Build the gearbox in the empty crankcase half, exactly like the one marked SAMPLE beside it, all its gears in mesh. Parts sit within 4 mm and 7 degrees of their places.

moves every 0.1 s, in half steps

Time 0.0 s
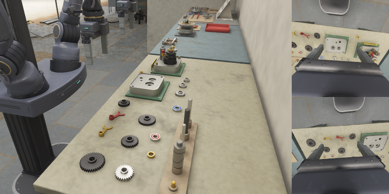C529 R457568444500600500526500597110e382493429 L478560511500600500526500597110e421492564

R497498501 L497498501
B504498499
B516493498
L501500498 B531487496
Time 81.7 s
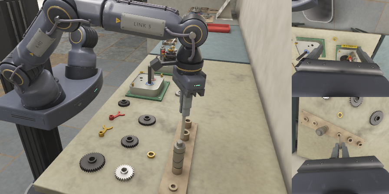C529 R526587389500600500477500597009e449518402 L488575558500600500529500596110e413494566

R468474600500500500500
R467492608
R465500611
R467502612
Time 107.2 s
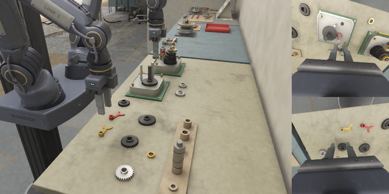C529 R467596404500600500529500596037e403492407 L509585504501600500515500599021e449492541

L482506492
L492510499
L497508501
hold
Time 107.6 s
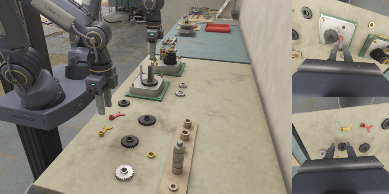C529 R467596404500600500529500596037e403492407 L507587503500600500514500599021e449492541

hold
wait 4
L497512501
L497524503
L497534503
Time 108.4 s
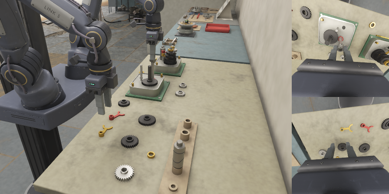C529 R467596404500600500529500596037e403492407 L507589503500600500514500599021e450492540

L497534503
L499534502
L499536502
L497538501
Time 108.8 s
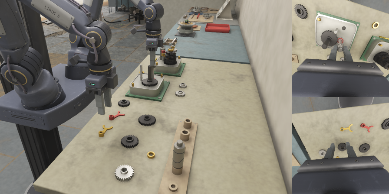C529 R467596404500600500529500596037e403492407 L507597503499600500514500599021e453493538

L497540501
L498548499
L498554499
L497548501
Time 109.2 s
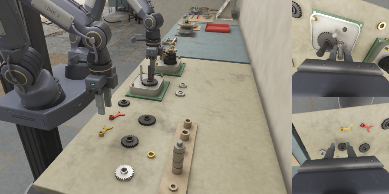C529 R467596404500600500529500596037e403492407 L507607503499600500514500599021e459495534

L497534501
L497518501
hold
hold
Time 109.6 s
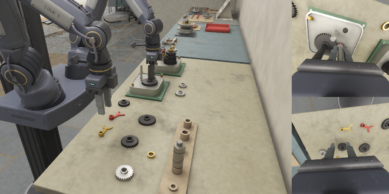C529 R467596404500600500529500596037e403492407 L507611503500600500514500599021e461497532

L499498502
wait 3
L498500499500500500512
hold
hold
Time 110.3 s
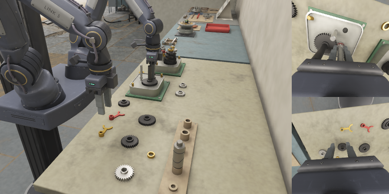C529 R467596404500600500529500596037e403492407 L507611503500600500514500599021e461497532

hold
hold
hold
R504494506500500500503 L497482501
R513490515 L497464501
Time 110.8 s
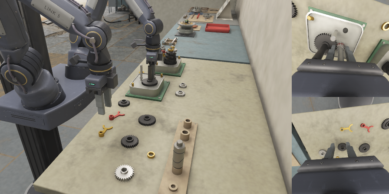C529 R467596404500600500529500596037e403492408 L507611503499600500514500599033e461496533

R536502532 L499432502
R557522548 L498410505498502499500
R571536561 L494398519498504499500
R578540566 L484402539500506500500
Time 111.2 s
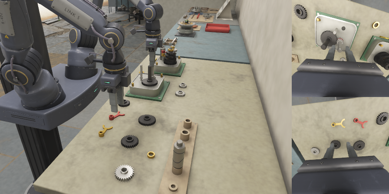C529 R478599413500600500529500596040e415494410 L507594504500600499515501599033e451493540

R578542566 L473428569502508501500
R580546567 L465454596500510500500
R573548562 L460472612500510500500
R562548552 L460476613500508500500
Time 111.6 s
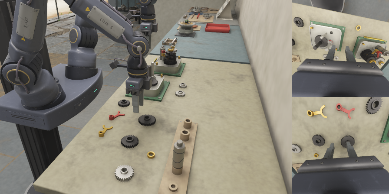C529 R493608425500600500529500596040e435501416 L502583519500600499521501598033e436491555

R542540534 L459478611502508501500
R520532518 L460478612502508501500
R506522507 L460476607502508501500
R499514502 L463478602502508501500
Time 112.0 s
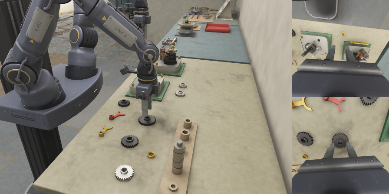C529 R501616431500600500529500596040e443505419 L493578545500600499527501596033e421494565

R498508499 L472484577
L481488551
L489492530
L493496516
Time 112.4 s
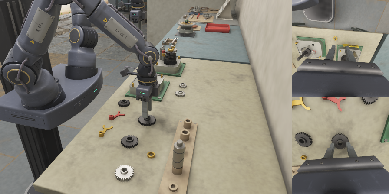C529 R501618431500600500529500596040e444506419 L489576556500600500529500596033e414496568

L494498508
L496498505
hold
hold
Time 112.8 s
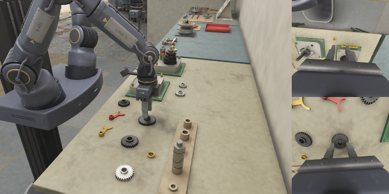C529 R501618431500600500529500596040e444506419 L488575558500600500529500596033e413496569

hold
L498498499
hold
hold
L497498497
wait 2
